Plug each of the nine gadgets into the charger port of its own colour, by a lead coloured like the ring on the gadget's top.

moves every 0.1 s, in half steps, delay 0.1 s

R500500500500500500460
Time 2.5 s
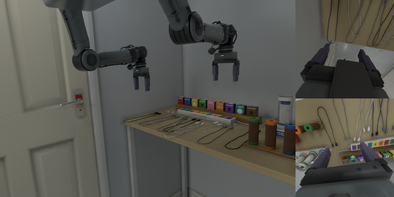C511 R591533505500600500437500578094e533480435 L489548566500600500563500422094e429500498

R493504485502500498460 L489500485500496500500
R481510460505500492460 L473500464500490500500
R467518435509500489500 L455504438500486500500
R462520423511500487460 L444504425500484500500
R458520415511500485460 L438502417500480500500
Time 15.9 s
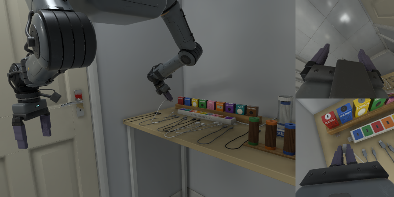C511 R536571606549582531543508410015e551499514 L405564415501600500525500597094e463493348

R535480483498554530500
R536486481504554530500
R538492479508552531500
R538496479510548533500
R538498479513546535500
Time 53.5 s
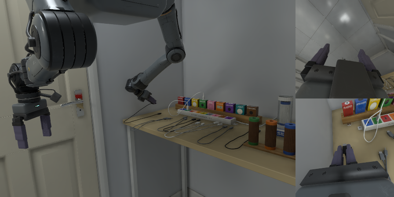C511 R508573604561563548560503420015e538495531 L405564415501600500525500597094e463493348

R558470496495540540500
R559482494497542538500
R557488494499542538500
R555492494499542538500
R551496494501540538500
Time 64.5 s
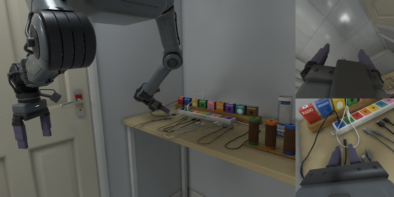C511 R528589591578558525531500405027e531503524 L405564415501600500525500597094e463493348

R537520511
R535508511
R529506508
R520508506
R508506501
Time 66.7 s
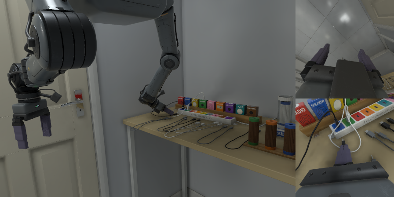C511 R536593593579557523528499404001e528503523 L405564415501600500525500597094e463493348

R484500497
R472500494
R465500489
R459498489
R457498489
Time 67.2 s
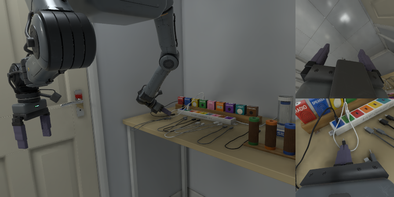C511 R531593591578557523529500404001e526504523 L405564415501600500525500597094e463493348

R455500487
R455500487e470504498
R465502489
R475502492
R486500497
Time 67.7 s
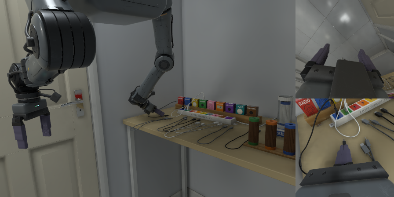C511 R519593588578558523528500404001e520505523 L405564415500600500525500597094e463493348

R496500500
hold
hold
hold
hold
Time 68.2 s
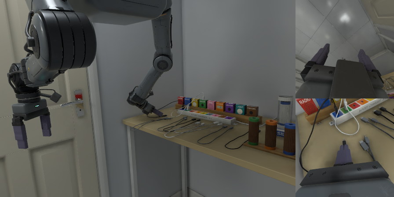C511 R518593588578558523528500404001e519505523 L405564415501600500525500597094e463493348

R500500500500500500523
hold
hold
hold
hold
hold
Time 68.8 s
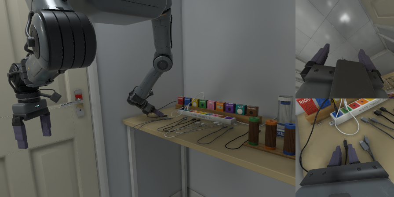C511 R518593588578558523528500404024e519505523 L405564415501600500525500597094e463493348

hold
hold
hold
hold
hold
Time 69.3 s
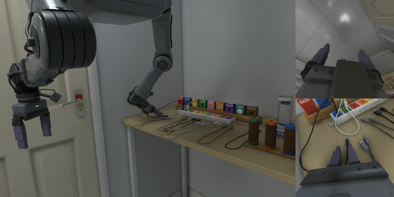C511 R518593588578558523528500404024e519505523 L405564415501600500525500597094e463493348

hold
hold
hold
hold
hold
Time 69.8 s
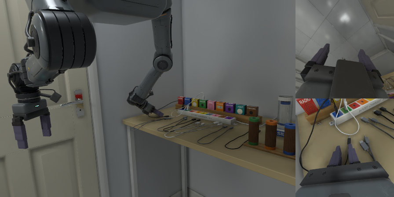C511 R518593588578558523528500404024e519505523 L405564415501600500525500597094e463493348

R513498493500516500500
R523498488500530500500
R527500490500528500500
R529500492500518500500
R526502496500508500500
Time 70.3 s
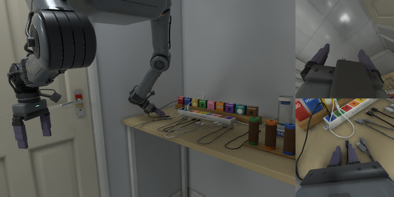C511 R521593586581558511513500401024e516505524 L405564415500600500525500597094e463493348

R520504500
hold
R504502500
hold
hold
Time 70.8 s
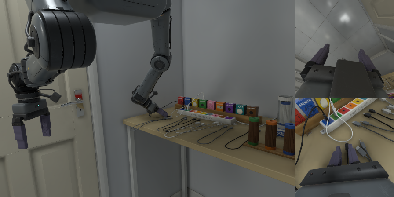C511 R525593586581558508509500400024e517505524 L405564415501600500525500597094e463493348

R506502500
R510502501
R512502501
R510500501
hold
R504502500
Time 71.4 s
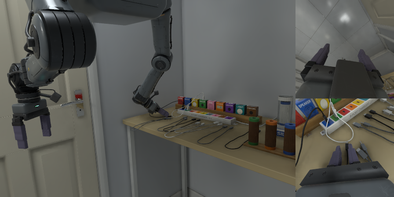C511 R527593586581558508509500400024e518505524 L405564415501600500525500597094e463493348

hold
hold
R500500498500500500476
hold
hold
hold
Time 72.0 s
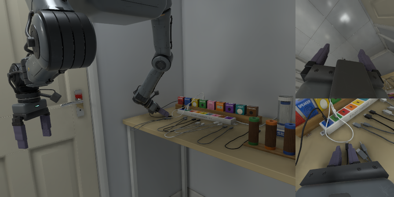C511 R528593586581558508509500400024e518505524 L405564415501600500525500597094e463493348

hold
hold
hold
R502492502
R506484502500498500500
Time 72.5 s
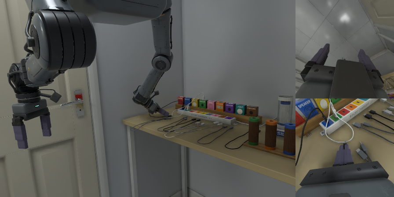C511 R528593586581558508509500400004e518505524 L405564415501600500525500597094e463493348

R518482505500492500500
R527484508500486500500
R533492511500484500500
R535500513500484500500
R531508512500486500500
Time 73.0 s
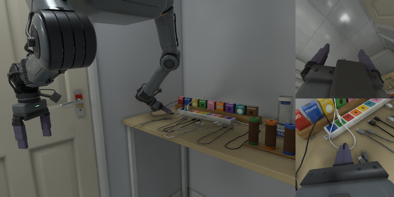C511 R533589587580558515518500402004e529504522 L405564415501600500525500597094e463493348

R525512510500488500500
R516514505500492500500
R508512503500496500500
R502508502
hold
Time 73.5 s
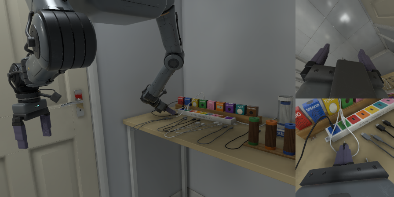C511 R539592590579558522527500404004e532503521 L405564415501600500525500597094e463493348

R500500500
hold
R500500500500500500523
hold
hold
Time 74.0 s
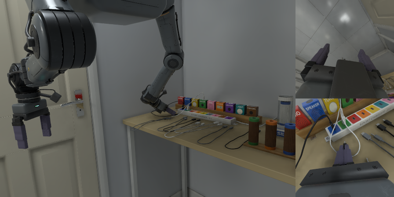C511 R539593590579558522527500404004e532504521 L405564415501600500525500597094e463493348

hold
hold
hold
R496496498
R476480494
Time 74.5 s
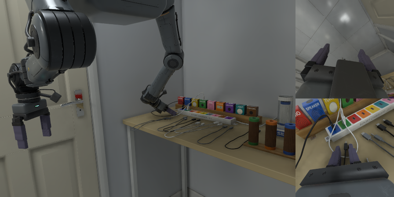C511 R539593590579558522527500404027e532504521 L405564415501600500525500597094e463493348

R457466489
R463478489
R481498492
hold
hold
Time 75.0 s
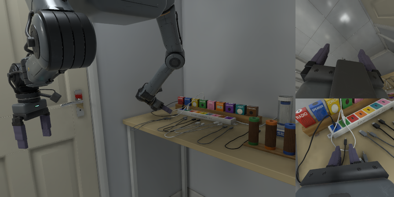C511 R531588588578558522527500404027e533503522 L405564415501600500525500597094e463493348

hold
R519502508500510500495
R541506513500520500500
R545512513500522500500
R538518507500518500500
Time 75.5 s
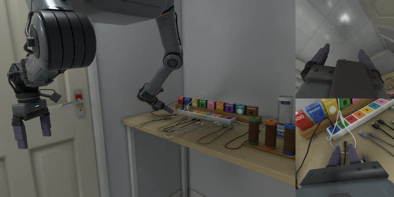C511 R535589589580558516520500402027e531503522 L405564415501600500525500597094e463493348

R522520504500510500500
R514518501
R506510500
hold
hold
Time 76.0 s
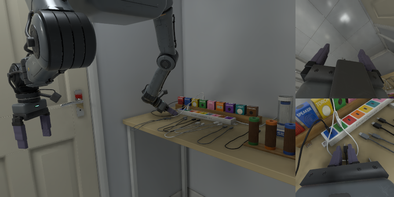C511 R542593590581558509511500401022e525504524 L405564415501600500525500597094e463493348

hold
R500500500500500500478
hold
hold
hold
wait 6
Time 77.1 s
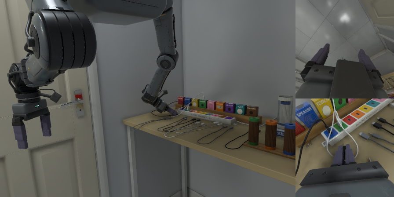C511 R541593590581558509512500401011e525504524 L405564415501600500525500597094e463493348

R496496500
R480482498
R466462497502502502500
R464434501507510515500
R475414508512518527500
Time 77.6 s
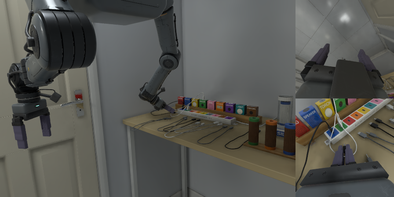C511 R536587590580559509510501401011e528503524 L405564415501600500525500597094e463493348

R497408516515524535500
R513416519519526540500
R526428524521526542500
R536438529521526542500
R544452533521526542500
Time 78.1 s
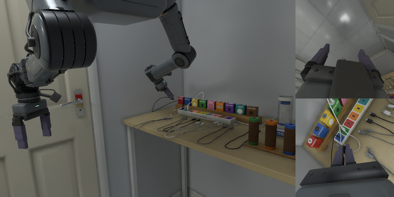C511 R537565595555583506485517403011e544502516 L405564415501600500525500597094e463493348

R549462536521526544500
R551474538523526544500e425530488
R551482538523526544500
R551490538523524544500
R553494536521522544500
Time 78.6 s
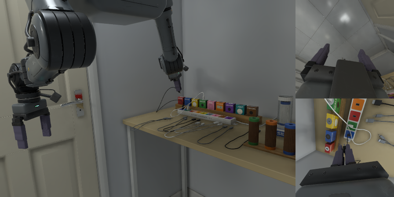C511 R551556605518597515453522414011e529509510 L405564415500600500525500597094e463493348

R549498536521522544500
R547500538521522546500
R541502535520520548500
R540506531520520548500
R534522525519518544500
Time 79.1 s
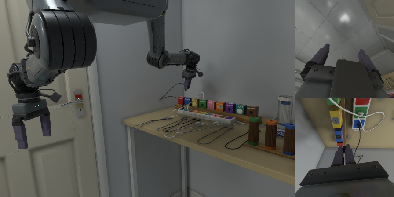C511 R564556615480592534430511430011e513502529 L405564415501600500525500597094e463493348

R527534520515516537500
R515540513508510523500
R508538507503504508500
R502526500
hold
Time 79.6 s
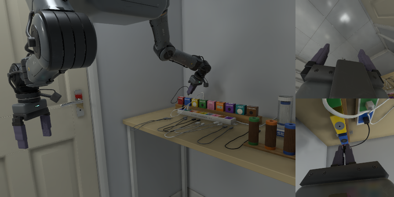C511 R569566619463581545422500437011e522491541 L405564415501600500525500597094e463493348

R502500500
hold
hold
hold
R500504500
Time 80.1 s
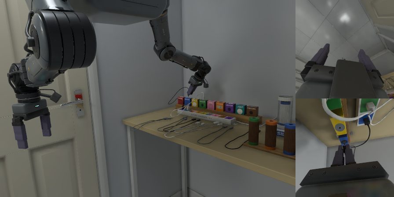C511 R569566619464582545422500437011e523491541 L405564415501600500525500597094e463493348

R500508500
R500510500
R498508500
R498508498
R498510498498500500500
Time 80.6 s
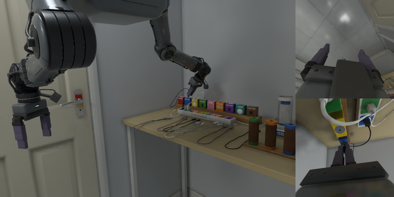C511 R569568619464582545422500437011e523491540 L405564415501600500525500597094e463493348

R496516496
R492520493496500500500
R490524493
R489528491
R487532491
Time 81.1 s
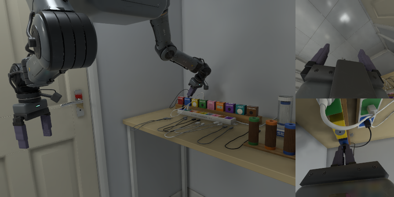C511 R569569618463581545422500437011e524491540 L405564416501600500525500597094e463493348

R487530491
R487528489494500500500
R489526491
R492516493496500498500
R498506498
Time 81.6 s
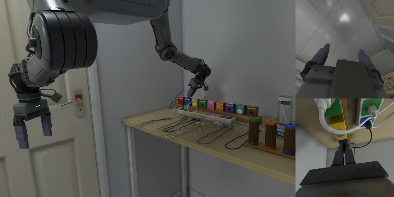C511 R569570618463581545422500437011e524492540 L405564416501600500525500597094e463493348

R498502500
R500502500498500500500
hold
hold
R498502498500500500516
hold
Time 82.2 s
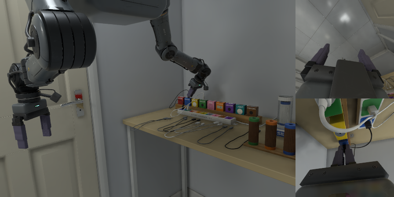C511 R569570619464582545422500437011e525491540 L405564415501600500525500597094e463493348

hold
R500502500
hold
hold
R502488494
